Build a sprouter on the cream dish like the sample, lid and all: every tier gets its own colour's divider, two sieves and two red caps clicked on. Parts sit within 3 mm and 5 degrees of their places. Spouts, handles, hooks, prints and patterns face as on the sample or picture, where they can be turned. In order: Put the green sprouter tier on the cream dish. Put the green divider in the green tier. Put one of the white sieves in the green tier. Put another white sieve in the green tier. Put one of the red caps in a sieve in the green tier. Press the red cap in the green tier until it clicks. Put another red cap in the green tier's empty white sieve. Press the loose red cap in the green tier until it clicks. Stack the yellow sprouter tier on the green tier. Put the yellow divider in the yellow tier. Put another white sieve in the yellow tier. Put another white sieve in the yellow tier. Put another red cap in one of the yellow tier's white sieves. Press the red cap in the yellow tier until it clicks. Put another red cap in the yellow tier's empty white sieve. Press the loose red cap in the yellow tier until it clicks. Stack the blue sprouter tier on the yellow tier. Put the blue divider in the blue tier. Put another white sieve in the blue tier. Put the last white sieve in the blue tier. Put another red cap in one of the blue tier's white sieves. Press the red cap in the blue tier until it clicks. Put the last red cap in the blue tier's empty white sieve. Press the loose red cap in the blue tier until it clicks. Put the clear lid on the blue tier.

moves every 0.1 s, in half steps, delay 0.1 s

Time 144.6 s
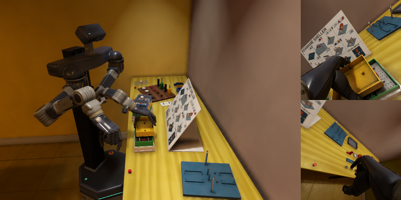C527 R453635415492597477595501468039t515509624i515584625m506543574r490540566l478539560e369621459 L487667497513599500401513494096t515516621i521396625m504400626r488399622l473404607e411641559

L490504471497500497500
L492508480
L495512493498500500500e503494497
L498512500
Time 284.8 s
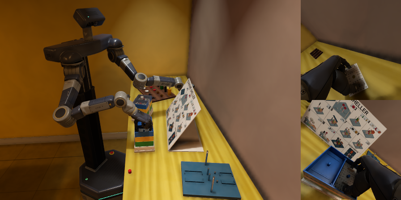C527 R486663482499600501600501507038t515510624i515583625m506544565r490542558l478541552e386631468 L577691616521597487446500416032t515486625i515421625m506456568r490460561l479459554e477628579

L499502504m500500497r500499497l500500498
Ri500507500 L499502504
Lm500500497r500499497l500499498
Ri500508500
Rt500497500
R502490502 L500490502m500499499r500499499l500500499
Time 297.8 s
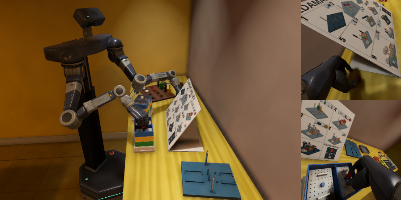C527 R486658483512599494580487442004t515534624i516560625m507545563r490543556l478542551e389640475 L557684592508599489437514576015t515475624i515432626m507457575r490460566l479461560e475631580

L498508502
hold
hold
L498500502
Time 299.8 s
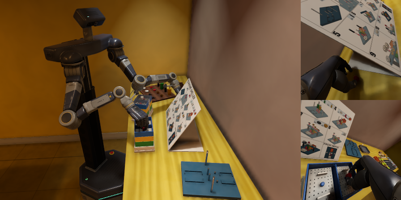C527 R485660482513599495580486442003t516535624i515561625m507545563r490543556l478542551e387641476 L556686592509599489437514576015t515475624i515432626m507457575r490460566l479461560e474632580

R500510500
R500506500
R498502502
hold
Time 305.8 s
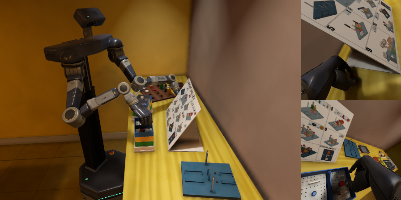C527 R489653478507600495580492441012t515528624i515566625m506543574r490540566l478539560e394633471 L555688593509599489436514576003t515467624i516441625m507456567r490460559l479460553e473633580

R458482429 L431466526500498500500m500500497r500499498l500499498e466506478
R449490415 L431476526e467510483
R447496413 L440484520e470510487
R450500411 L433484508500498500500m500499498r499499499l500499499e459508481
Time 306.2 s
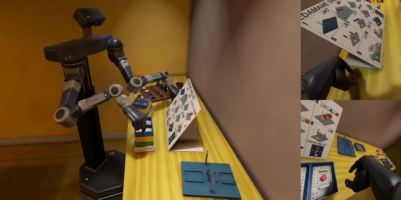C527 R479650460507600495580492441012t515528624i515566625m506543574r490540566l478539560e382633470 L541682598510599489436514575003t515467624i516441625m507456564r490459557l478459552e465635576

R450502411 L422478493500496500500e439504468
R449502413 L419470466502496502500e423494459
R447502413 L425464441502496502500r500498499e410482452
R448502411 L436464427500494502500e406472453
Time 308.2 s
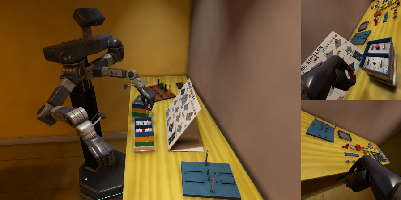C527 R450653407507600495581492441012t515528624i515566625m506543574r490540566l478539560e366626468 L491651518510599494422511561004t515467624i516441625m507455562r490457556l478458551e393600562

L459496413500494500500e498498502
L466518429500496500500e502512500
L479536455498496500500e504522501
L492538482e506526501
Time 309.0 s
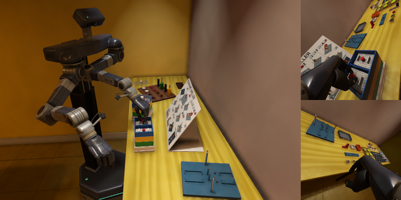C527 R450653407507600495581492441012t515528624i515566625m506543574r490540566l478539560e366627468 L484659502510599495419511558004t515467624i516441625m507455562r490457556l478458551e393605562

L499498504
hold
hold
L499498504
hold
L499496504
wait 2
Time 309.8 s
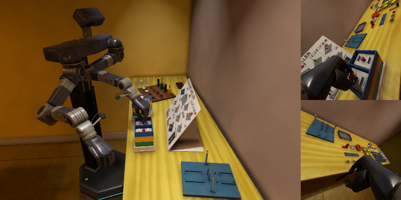C527 R450653407507600495581492441012t515528624i515566625m506543574r490540566l478539560e366627468 L484658502510599495419511558004t515467624i516441625m507455562r490457556l478458551e393605562

hold
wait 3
L499502504498500502500
L499506504t502487496
R501496504 L501510504498500502500
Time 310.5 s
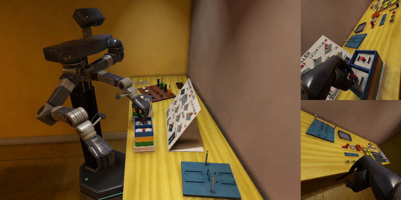C527 R450653407507600495581492441012t515528624i515566625m506543574r490540566l478539560e366627468 L484659502510599494419511558004t515467624i516441625m507455562r490457556l478458551e393605562

L499514504
R499498504 L499514504
L497514503
L499514504
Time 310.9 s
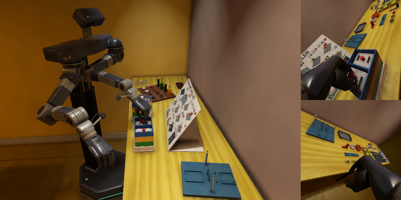C527 R450653407507600495581492441012t515528624i515566625m506543574r490540566l478539560e366627468 L484661502510599493419512558003t516466624i516441625m507455562r490457556l478458551e393606562

hold
hold
hold
hold
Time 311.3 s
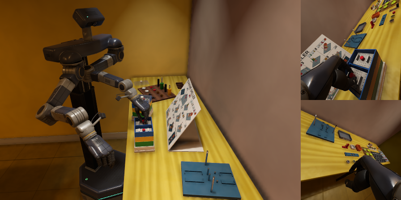C527 R450653407507600495581492441012t515528624i515566625m506543574r490540566l478539560e366627468 L484661502510599493419512558003t516466624i516440625m507455562r490457556l478458551e394606562

hold
L497504505
L497496505
L499490504
L499486504
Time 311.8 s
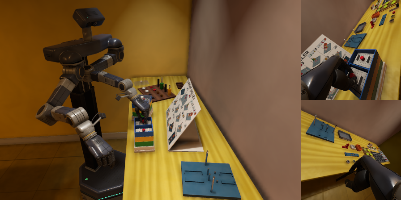C527 R450653407506600495581492441012t515528624i515566625m506543574r490540566l478539560e366627468 L484660502509599493419511558003t516466624i516440625m507455562r490457556l478458551e393606562

L499488504
hold
hold
L500498502
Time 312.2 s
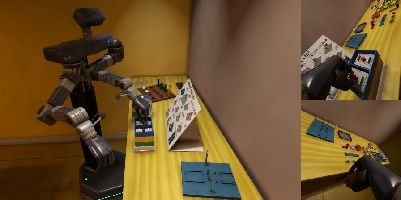C527 R450653407507600495580492441012t515528624i515566625m506543574r490540566l478539560e366627468 L484659502509599493419511558004t516467624i516440625m507455562r490457556l478458551e393605562

hold
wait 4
L497502505498500502500t500488497i502514496
L494506507496502501500
L495510505
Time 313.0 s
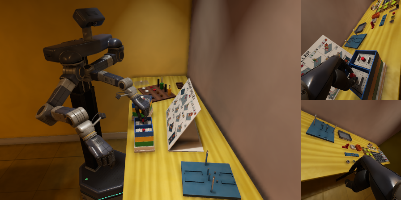C527 R450653407507600495581492441012t515528624i515566625m506543574r490540566l478539560e366627468 L484659502508599492419511558004t516467624i516441626m507455562r490457556l478458551e393605563

L497512503498500500500
L497514503
L499514504e502500498
hold
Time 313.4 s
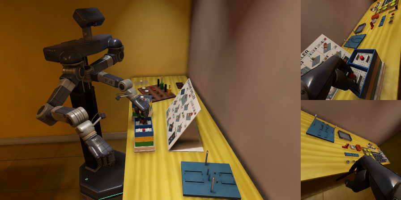C527 R450653407507600495581492441012t515528624i515566625m506543574r490540566l478539560e366627468 L484662502509599491419512558004t515467624i516441626m507455562r490457556l478458551e393606563

hold
hold
hold
hold
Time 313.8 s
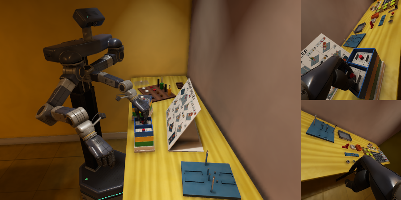C527 R450653407507600495581492441012t515528624i515566625m506543574r490540566l478539560e366627468 L484662502509599491419512558004t515467624i516441626m507455562r490457556l478458551e393606563

hold
hold
L499500504t500494498i501507498
L499502504t500501500i500501500
Lt500502500i500499500
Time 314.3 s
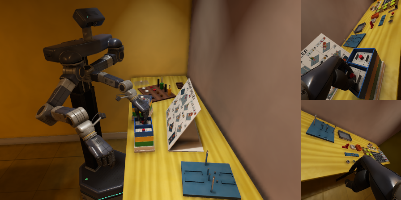C527 R450653407507600495581492441012t515528624i515566625m506543574r490540566l478539560e366627468 L484663502509599491419512558004t515468624i516441626m507455562r490457556l478458551e393606563

L498498502t500503500i500497500
L498486502t500504500i500497499
L500472502500500500500t500505500i499494499m500500502r500501502l500501501
L507472497502500500500t500503500m500501507r500504504l501503503
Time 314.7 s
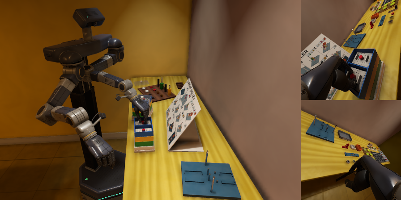C527 R450653407507600495581492441012t515528624i515566625m506543574r490540566l478539560e366627468 L483660502508599491419512558011t515472624i515437625m507455563r490457556l478458551e392605563

L514480493506500501500t500501500i500497500m500501505r500501505l500501504
L517492489505500503500t500499500m500502505r500501503l500501503
L516502491505500503500i500501500m499500505r500500506l501501506
L509508496m499500505
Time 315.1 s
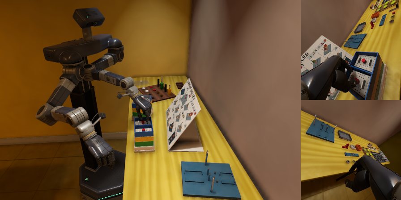C527 R450653407507600495581492441012t515528624i515566625m506543574r490540566l478539560e366627468 L487658500506600495419508558012t515473624i515433625m507457570r490459561l478460556e397603560

L500512500m499499504r500501505
L497520505r500500502
L494530507m500500502
L496538507e499516504
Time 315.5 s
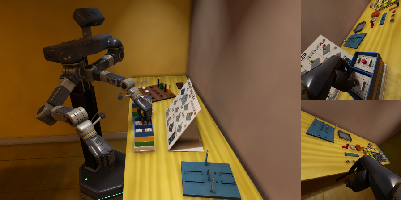C527 R450652407507600495580492441012t515528624i515566625m506543574r490540566l478539560e366627468 L486659500507600495419508558009t515469623i515433625m506457573r490460566l479461559e398605560

L499544506t500503501m500500501e499514504
L501544506t501505502
Lt501507503
Lt501509503
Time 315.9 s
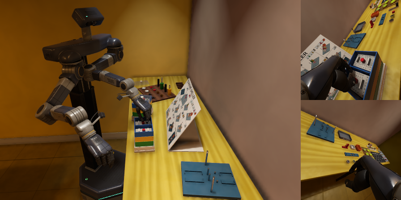C527 R449652407507600495580492441012t515528624i515566625m506543574r490540566l478539560e366626468 L486660500507600495419509558006t514466622i515433625m506457574r490460566l479461559e398604560

Lt501511504
L505532503t501512504
L506520501t501512504
L506506501t501513503
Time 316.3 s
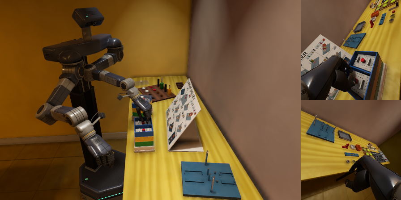C527 R450653407507600495580492441012t515528624i515566625m506543574r490540566l478539560e366627468 L486659500506600495419508558009t515469624i515434625m506457574r490460566l479461559e398604559

L503492503t501512503
L501482504t501510502
L497476505t500503500
L495482505t500494498
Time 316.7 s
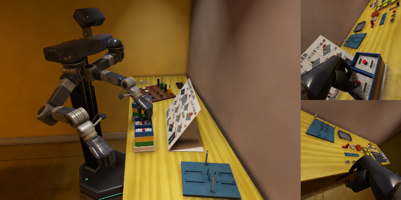C527 R450653407506600495581492441012t515528624i515566625m506543574r490540566l478539560e366626468 L487656499506600496419507558020t516480627i515434625m506457574r490460566l479461559e398602559

Lt499492498
hold
L502500502
L501496504
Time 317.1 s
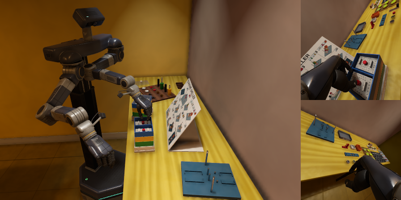C527 R450653407507600495580492441012t515528624i515566625m506543574r490540566l478539560e366626468 L487655499506600496419508558013t515473625i515434625m506457574r490460566l479461559e398602560

L506486511
L512476521500502500500e505480495
L533478546500506500500e512472490
L552490573500510500500
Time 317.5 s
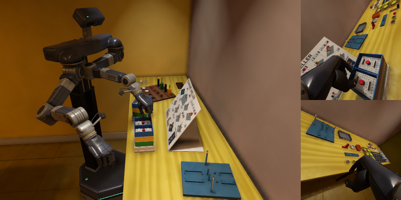C527 R450653407507600495581492441012t515528624i515566625m506543574r490540566l478539560e366626468 L491652504507600496421508560012t515473625i515434625m506457574r490460566l479461559e399598559

L558500580500510500500
L555504575500510500500
L541506558500508500500e534498487
L524504538
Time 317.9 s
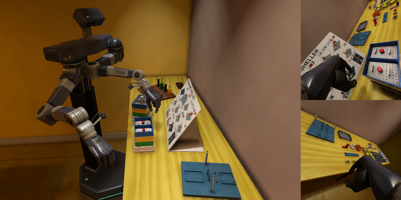C527 R450653407506600495581492441012t515528624i515566625m506543574r490540566l478539560e366626468 L502652520506600495425508566012t515473625i515434625m506457574r490460566l479461559e406597556

L510500519500502500500
hold
hold
hold
L499500504 B499499501
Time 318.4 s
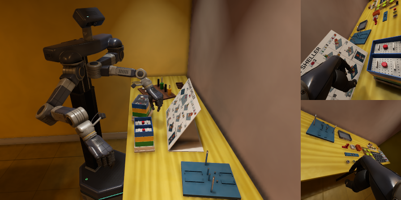C527 R450653407507600495580492441012t515528624i515566625m506543574r490540566l478539560e366626468 L504653522506600495426508566012t515473625i515434625m506457574r490460566l479461559e407597555

B496493508
B489481521
B481468535
B476459545
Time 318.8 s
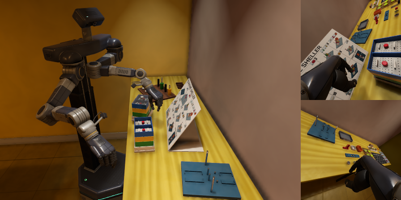C527 R454652407506600495583492445012t515528624i515566625m506543574r490540566l478539560e365627463 L502653524506600495423507563012t515473625i515434625m506457574r490460566l479461559e401597552

B473453551
B473452552
B475456548
B480464540
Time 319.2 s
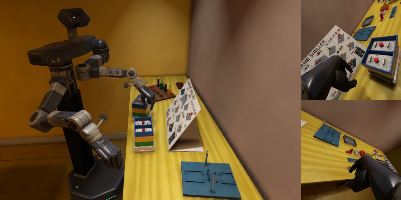C527 R460653404508600497590492458012t515528624i515566625m506543574r490540566l478539560e366626447 L489652527507600497414508550012t515473625i515434625m506457574r490460566l479461559e388597540

B486475529
B493488514
hold
hold
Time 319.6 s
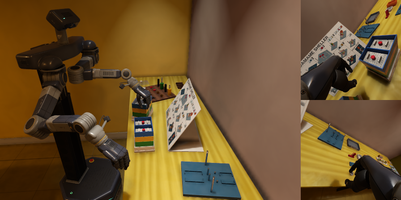C527 R465653404508600497593492465012t515528624i515566625m506543574r490540566l478539560e367626441 L485653529507600497411508544012t515473625i515434625m506457574r490460566l479461559e384598536

hold
hold
hold
R496498499 L496498499
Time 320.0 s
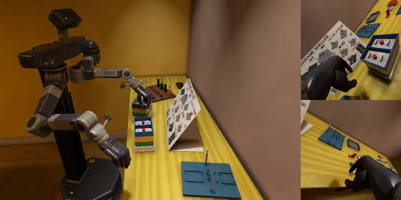C527 R465653405507600497593492465012t515528624i515566625m506543574r490540566l478539560e367626442 L486653530507600497411507544012t515473625i515434625m506457574r490460566l479461559e384597536

hold
hold
hold
hold
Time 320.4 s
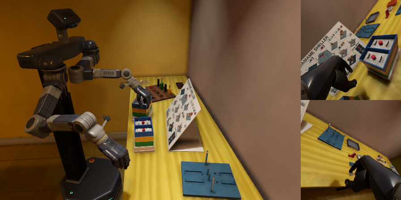C527 R465653405508600497593492465012t515528624i515566625m506543574r490540566l478539560e367626441 L486653530507600497411508544012t515473625i515434625m506457574r490460566l479461559e384598536

hold
hold
Lt500504500i500495501m500500504
Lt500516502i500482502m499495523
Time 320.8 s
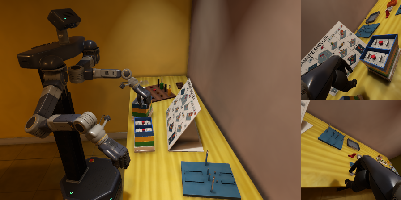C527 R465653404508600497593492465012t515528624i515566625m506543574r490540566l478539560e367626441 L486653530507600497411508544012t515473625i515433625m506457574r490460566l479461559e384598536

Lt500529501i505469501m498472544
Lt501531499i506469498m498448545
Lt500525497i508479497m501443528
Lt500514497i505490498m502465508
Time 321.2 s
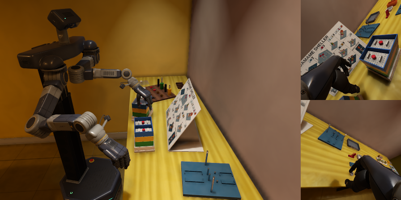C527 R465653405508600497593492465012t515528624i515566625m506543574r490540566l478539560e367626441 L486653530507600497411508544064t515498626i519404627m504434617r490460566l479461559e384598536

Lm502482500
hold
L499498506t500495501i500506501m500504500
L497496522500496500500t500489501i500516501m500511499
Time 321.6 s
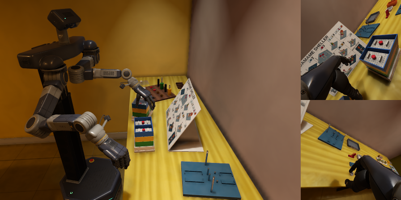C527 R465653405508600497593492465012t515528624i515566625m506543574r490540566l478539560e367626441 L486653530507600497411508544096t515512623i524395624m506395626r490460566l479461559e384598536

L495494544500492500500t500487501m500511500
L493490572500486500500t500488500i500512500m500512500
L494488595500480500500t500489500i500512500m500512500e502492498
L492488605498480500500t500488500i500513500m500512500e511490498
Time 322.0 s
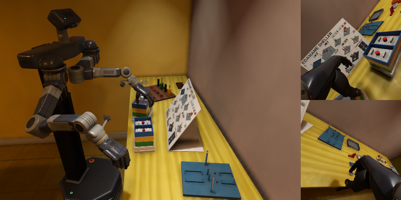C527 R465653405508600497593492465012t515528624i515566625m506543574r490540566l478539560e367626441 L485651541507600498407508537071t515497624i523412625m506409625r490460566l479461559e384597536

L491486607500480500500t500487500i500512500m500512500e518496500
L491486607500478500500t500489500i500510500m500512500e521496498
L491488607500478500500t500490500i500505500m500510500e533498501
L491490607500480500500t500498500i500504500m500505500e541498501
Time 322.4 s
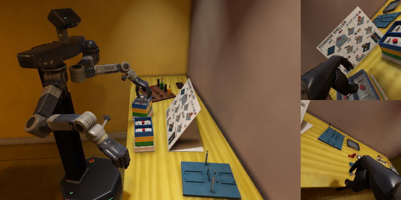C527 R465653405508600497593492465012t515528624i515566625m506543574r490540566l478539560e367626442 L483649564508600498403508521042t515483625i523427625m506425625r490460566l479461559e389596536

L493490607500480498500t500497500m500503500e547500502
L491494607500478500500t500499500e553502503
L491494607500478500500t500494499i500503499m500504499r500500499l500500499e560506507
L493496607500478500500t500498500i500501500m500501500r500500501l500499500e569504511
